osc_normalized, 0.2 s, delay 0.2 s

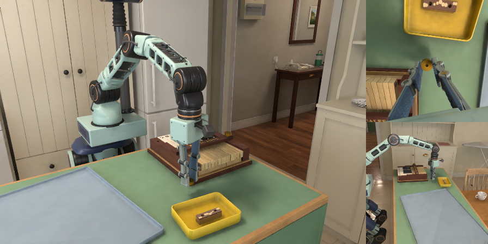R 664 25 61, -1 1 -100, 29 -96 -1, 25. Base. Camera 1254 -379 472, -79 52 -32, 55 84 0

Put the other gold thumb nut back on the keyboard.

[-0.054, 0.020, 0.139, 0.001, -0.002, 0.612, 1.00, 0.000, 0.000, 0.000]
